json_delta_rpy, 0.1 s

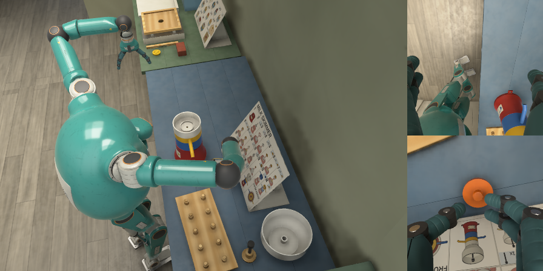R 418 -267 76, 0 0 -100, 53 85 0, 24, tips 0 -21 145, 12 20 146, -12 20 146. L 333 425 321, 0 0 -100, 90 -43 0, 126, tips 0 78 143, 12 -78 145, -12 -78 145. Base. Camera -130 -961 1470, 33 54 -78, 83 -56 -4

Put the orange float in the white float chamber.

{"right": {"position": {"x": 0.3, "y": 0.4, "z": -4.0}}}
